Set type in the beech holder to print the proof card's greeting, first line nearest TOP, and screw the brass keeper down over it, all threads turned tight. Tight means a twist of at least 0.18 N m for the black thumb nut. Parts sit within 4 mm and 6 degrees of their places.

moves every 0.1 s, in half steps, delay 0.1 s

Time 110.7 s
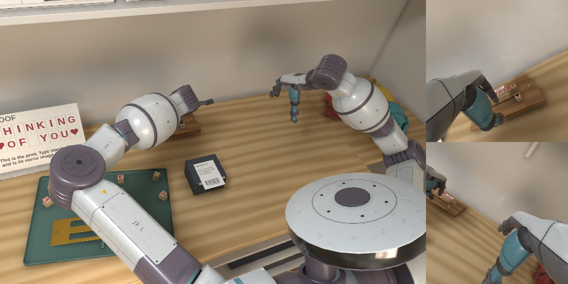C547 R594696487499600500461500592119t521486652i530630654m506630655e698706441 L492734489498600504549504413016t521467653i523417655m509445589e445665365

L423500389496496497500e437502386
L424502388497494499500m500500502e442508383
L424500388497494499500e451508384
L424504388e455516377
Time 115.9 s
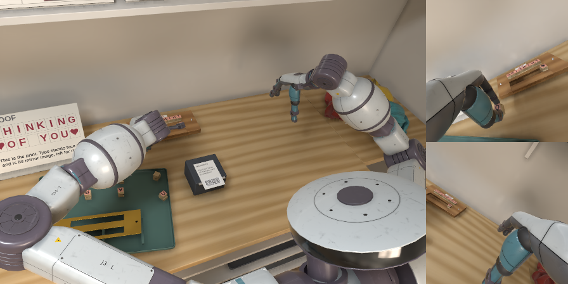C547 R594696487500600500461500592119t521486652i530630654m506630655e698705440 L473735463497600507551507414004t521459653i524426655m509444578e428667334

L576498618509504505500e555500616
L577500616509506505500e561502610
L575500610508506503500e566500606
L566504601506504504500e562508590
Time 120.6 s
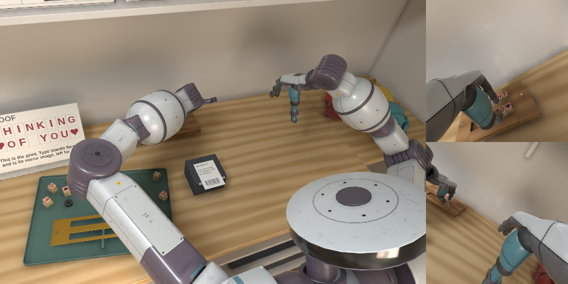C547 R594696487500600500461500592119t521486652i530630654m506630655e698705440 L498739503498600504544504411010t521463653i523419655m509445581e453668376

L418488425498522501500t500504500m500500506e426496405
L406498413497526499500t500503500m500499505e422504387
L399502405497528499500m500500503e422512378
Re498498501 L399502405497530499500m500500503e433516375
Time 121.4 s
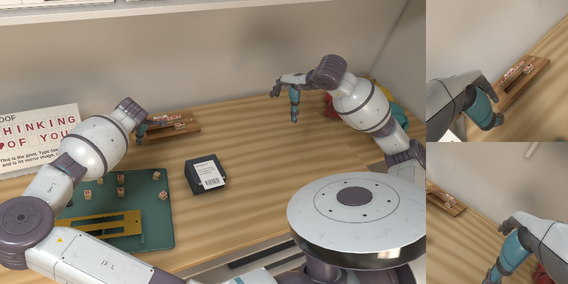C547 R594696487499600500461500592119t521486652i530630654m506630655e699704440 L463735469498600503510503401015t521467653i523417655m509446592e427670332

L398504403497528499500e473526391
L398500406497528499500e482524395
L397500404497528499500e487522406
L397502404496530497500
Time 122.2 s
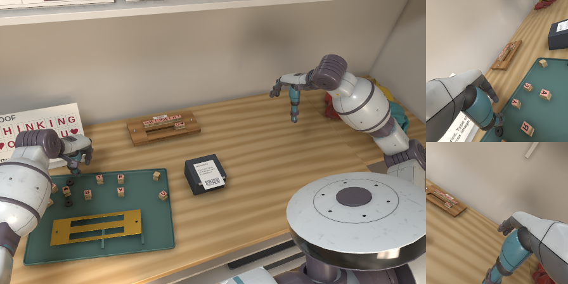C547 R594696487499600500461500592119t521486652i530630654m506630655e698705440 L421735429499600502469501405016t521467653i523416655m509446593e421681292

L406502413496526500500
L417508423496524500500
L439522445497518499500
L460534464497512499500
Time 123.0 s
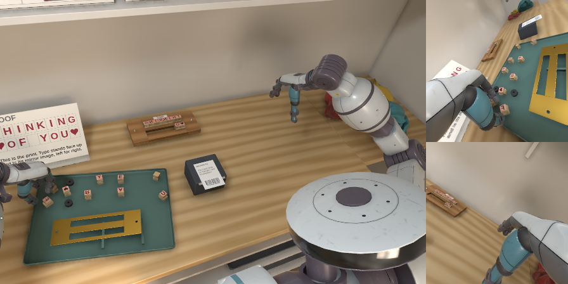C547 R594696487500600500461500592119t521486652i530630654m506630655e698705440 L397742406500600500447500415016t521467653i523416655m509446593e421685282

L500500500
hold
hold
L504506504500502500500
L510514506500504500500
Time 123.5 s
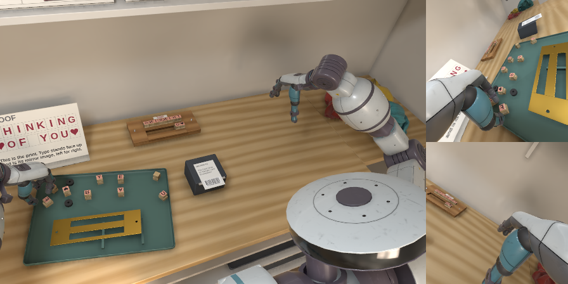C547 R594696487500600500461500592119t521486652i530630654m506630655e698705440 L397742406500600500447500415016t521467653i523416655m509446593e421685282

L510518506
L507518505e498494505
L504518503500502500500
L501516502
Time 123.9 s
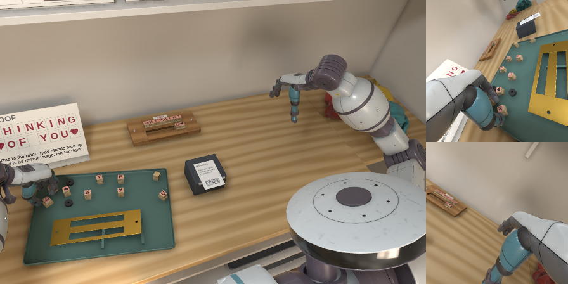C547 R594696487500600500461500592119t521486652i530630654m506630655e698705440 L399746407500600500446500416016t521467653i523416655m509446593e421685284

L500514500
L500510500t501498500i500502500
L500508500t500494500i500505500
Li500508500
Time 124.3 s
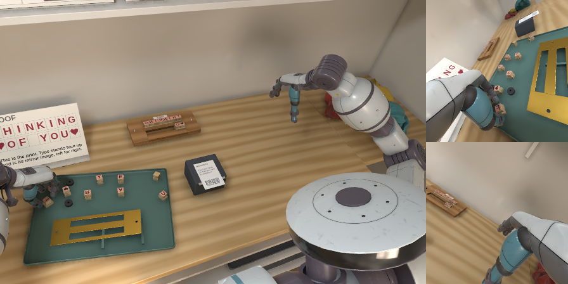C547 R594696487500600500461500592119t521486652i530630654m506630655e698705440 L399749407500600500445500417015t521467653i523417655m509446593e421685284

L500502500t500495500i500505500
Lt500496500i501505500
Lt500496500i500504500
Lt500498499i500503499
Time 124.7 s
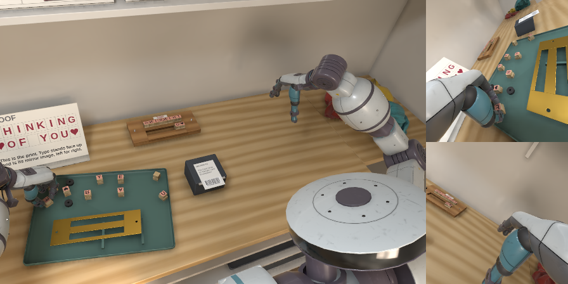C547 R594696487500600500461500592119t521486652i530630654m506630655e698705440 L399749407500600500445500417006t521461653i524424655m509446593e421685284

Lt501492497i501509497m500500497
Lt501486495i502514495m500501496
Lt502484495i503515495
Lm500500496
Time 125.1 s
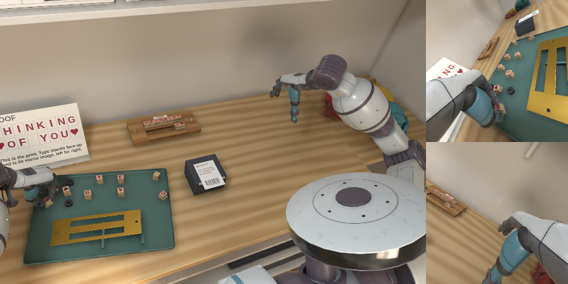C547 R594696487500600500461500592119t521486652i530630654m506630655e698705440 L399749407500600500445500417003t521459652i524425655m509446590e421685284

Lm500500496
L500492500i502515495m500500496
L502480499m500500496
L504456503500498500500
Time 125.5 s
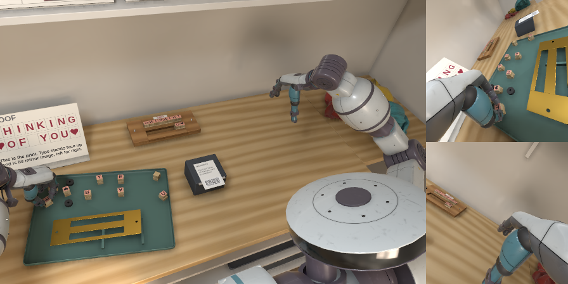C547 R594696487500600500461500592119t521486652i530630654m506630655e698705440 L399748407500600500445500417003t521459652i525425655m509446585e421685284

L509440509m500500496
L525440523500492500500
L543452541500488500500
L564474562503480501500m500499498
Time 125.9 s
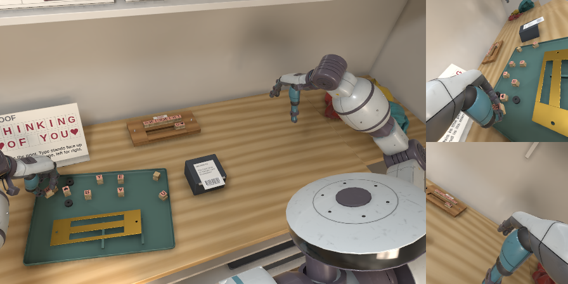C547 R594696487500600500461500592119t521486652i530630654m506630655e698705440 L402737410500600500448500414003t521459652i524425655m509446581e421683284

L579490579504476503500e498484523
L590500587505472502500
L594500592507470501500
L597502593507470501500
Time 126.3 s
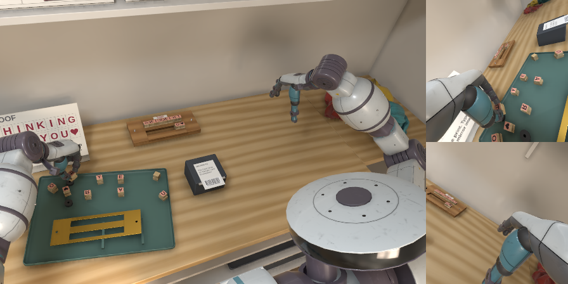C547 R594696487500600500461500592119t521486652i530630654m506630655e698705440 L419735427499600502464501407003t521459652i524425655m509445579e421681290

L596500595507470501500e501480564
L595502593507470501500e504476572
L597500593507470501500e508476579
L597502593507470501500e510476589
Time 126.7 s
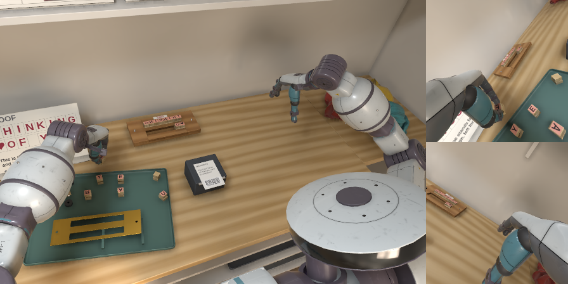C547 R594696487500600500461500592119t521486652i530630654m506630655e698705440 L438735446498600505485504401003t521459652i524425655m509445579e421677303

L598500594507470501500
L596500595509470500500
L598502594509470500500e529484608
Re502500499 L595502593507470501500e537484616
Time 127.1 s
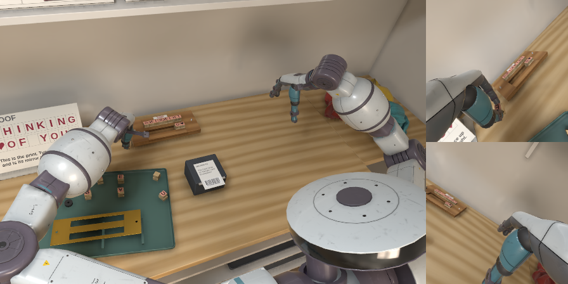C547 R594696487500600500461500592119t521486652i530630654m506630655e698705440 L458735466497600508507508401003t521459652i524425655m509445579e424673323

L596500595507470501500e546486620
L598500594507470501500e552494624
Re498504501 L595500593509470500500e560496622
L590506587506470499500e567500617
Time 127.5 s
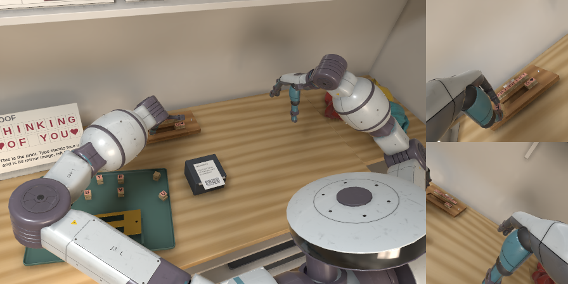C547 R594696487500600500461500592119t521486652i530630654m506630655e698704440 L478735485495599511528512405003t521459652i524425655m509445579e433670347

L580498581506474499500t503486496m500499499e567498603
L562510558504480500500e555506580
L540514540505486502500
L520514523
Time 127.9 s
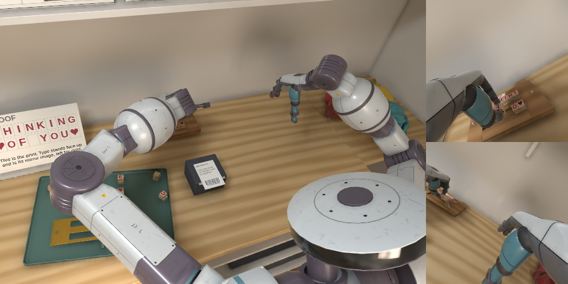C547 R594696487500600500461500592119t521486652i530630654m506630655e698705440 L492736500494599514543515411004t522459653i524425655m509444578e446670368

L506518508
L501512502
hold
hold
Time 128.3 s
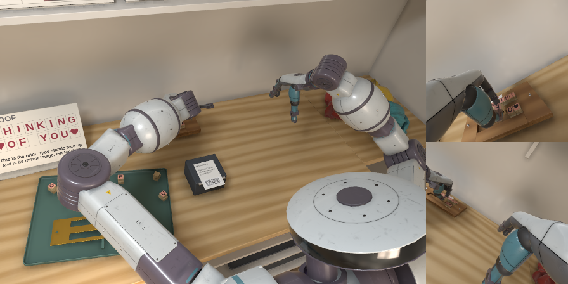C547 R594696487500600500461500592119t521486652i530630654m506630655e698705440 L494739502493599515545516412004t522459653i524425655m509444578e448672372

hold
hold
hold
L499510498499498498500
L499518498
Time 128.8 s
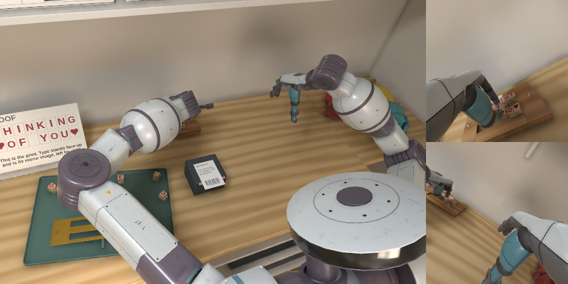C547 R594696487500600500461500592119t521486652i530630654m506630655e698705440 L494739502493599515545516412004t522459653i524425655m509444578e448672372

L500524500
L500520500
L502516499
L502512499e501502502
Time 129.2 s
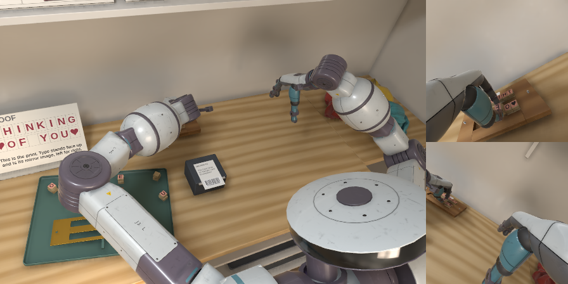C547 R594696487500600500461500592119t521486652i530630654m506630655e698705440 L494743502494599514546516412004t522459653i524425655m509444578e448675373

L502508499e500498500
L501504497e499496498
L502502495
L502500495
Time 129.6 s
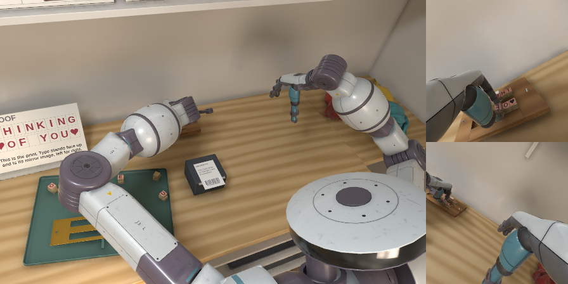C547 R594696487500600500461500592119t521486652i530630654m506630655e698705440 L494745501494599514546516412004t522459653i524425655m509444578e448675373

L502506495
L502508499
L500512504489500496500
L497510508483500493500
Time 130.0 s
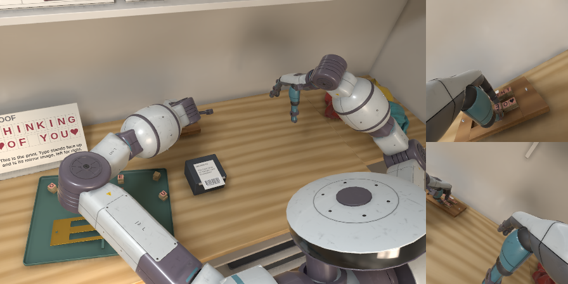C547 R594696487500600500461500592119t521486652i530630654m506630655e698705440 L494745501494599514546516412004t522458652i524425655m509444578e448675373

L500508509483500493500
L504504507488500495500
hold
L503500501497500499500
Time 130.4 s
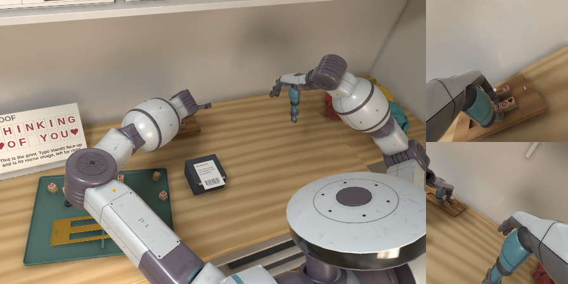C547 R594696487500600500461500592119t521486652i530630654m506630655e698705440 L495747502498600504546504411004t522459653i524425655m509444578e451675376

hold
hold
hold
L502500499t502493499i501508498
Lt501500500i500501500
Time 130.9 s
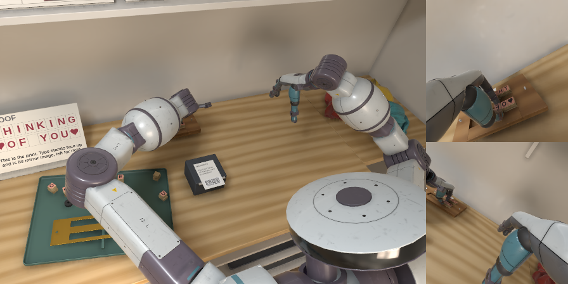C547 R594696487500600500461500592119t521486652i530630654m506630655e698705440 L495747502498600503546504411004t522459652i524425655m509444578e451675376

L504500498t500501500i500499500
hold
L501500497t500501500i500500499
L499498498t500501500i500500499
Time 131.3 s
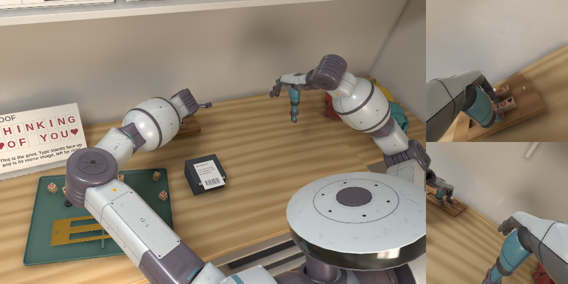C547 R594696487500600500461500592119t521486652i530630654m506630655e698705440 L495747502498600503546504411006t522460653i524422655m509444578e451675376

L500490500t500503500i500498500
L502478499i500498500
L501458493500502500500m500500501e496476491
L497444481500506500500t500501500m500501507e488466479
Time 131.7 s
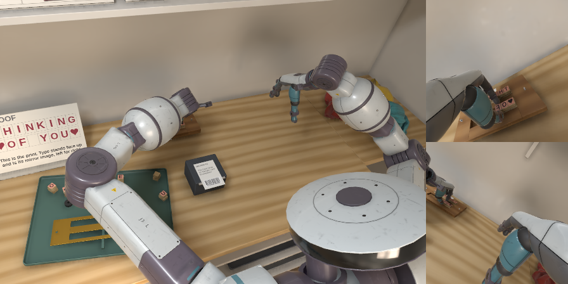C547 R594696487500600500461500592119t521486652i530630654m506630655e698705440 L495745502498600503546504411009t521462653i524421655m509444578e451674376

L490448458498514501500t500501500i499499500m500502509e470468457
L486468431497524499500t500503500i499497500m500502509e453482436
Re504496498 L479488403497532499500t500504500i499497500m500502505e433496406
Re503496501 L475496383497538499500m500501504e426504387
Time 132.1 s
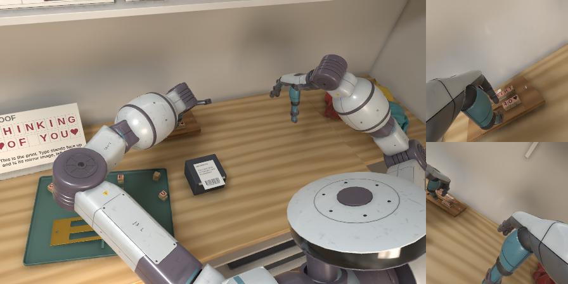C547 R594696487499600500461500592119t521486652i530630654m506630655e698705440 L494736494498600503537503407011t521464653i523419655m509446587e445669368

L474506370495542498500m500500503e428510377
Re496502502 L474500370496544497500e433512370
L475500372496546497500m500499502e441512368
L475504372495544498500m500499502
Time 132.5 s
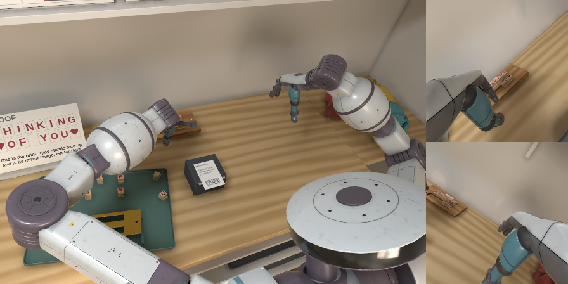C547 R594695487499600500461500592119t521486652i530630654m506630655e699704440 L489735469498600502509502400014t521467653i523417655m509447591e431670343

L476504385495540498500
L480508401496534497500
L485524429496524497500m499499500
L492536457496516497500
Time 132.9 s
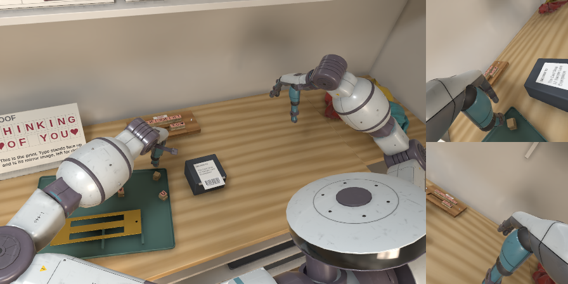C547 R594696487499600500461500592119t521486652i530630654m506630655e698705440 L484736445499600501481501402015t521467653i523417655m509446593e423674318

L497536479e498510487
L499526494497504499500e499504498
Re500500500 Le501498502
L500504500
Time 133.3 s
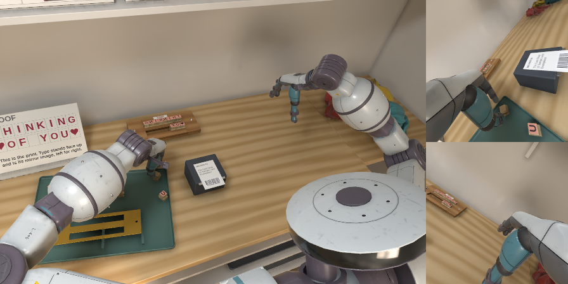C547 R594696487500600500461500592119t521486652i530630654m506630655e698705440 L483742439500600500474500404015t521467653i523417655m508446593e422677313

hold
hold
hold
hold
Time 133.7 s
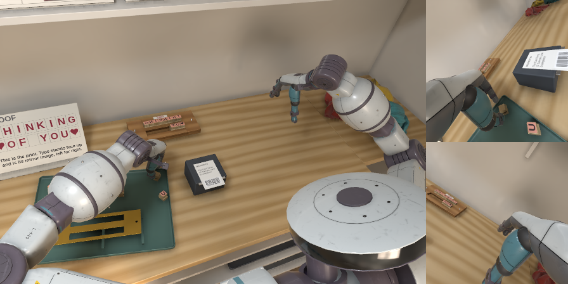C547 R594696487500600500461500592119t521486652i530630654m506630655e698705440 L483742439500600500474500404015t521467653i523417655m508446593e422677313

L504508503
L505514506500498500500
L505520506
L504520504
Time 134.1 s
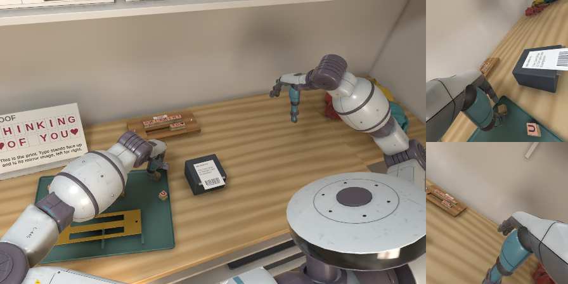C547 R594696487500600500461500592119t521486652i530630654m506630655e698705440 L484744439500600500474500403015t521467653i523417655m508446593e422677314

L504520503
L501516502
L498514501
L499512498i500501500
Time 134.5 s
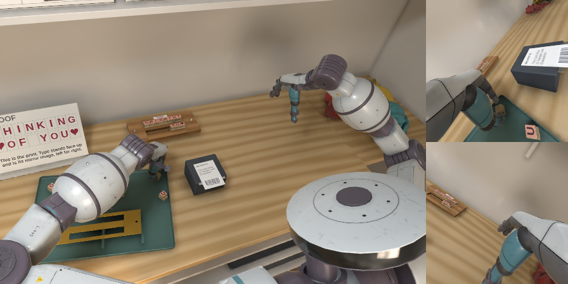C547 R594696487500600500461500592119t521486652i530630654m506630655e698705440 L485748440500600499474500403015t521467653i523417655m508446593e422679315

L499508498t500496500i500504500
L500506500t500493500i501508500
hold
Lt500497500i500504499m500500499
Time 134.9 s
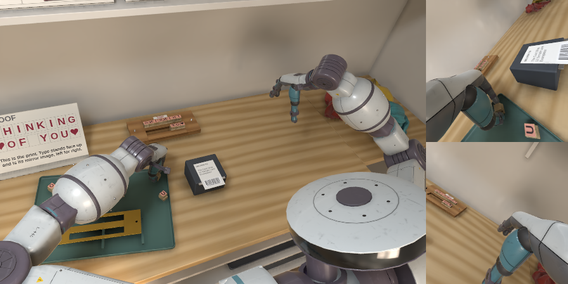C547 R594696487500600500461500592119t521486652i530630654m506630655e698705440 L484749440500600500474500403010t521464653i523420655m508446593e422679315

Lt500502500i500499500m501500500
Lt501496499i501505499m500500499
Lt501490497i502511497m500500496
Lt501485496i502516495
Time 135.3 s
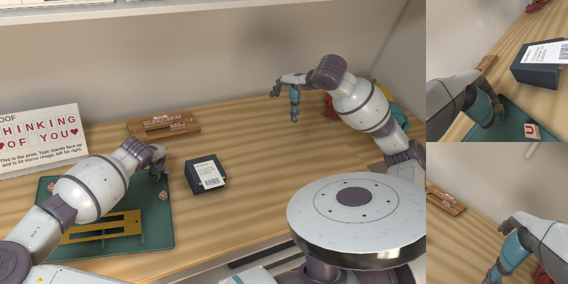C547 R594696487500600500461500592119t521486652i530630654m506630655e698705440 L484750440500600500474500403007t521462653i524424654m509446592e422680315

Lt501486496m500500496
Lm500500496
L500498500m500500496
L500492500m500500496
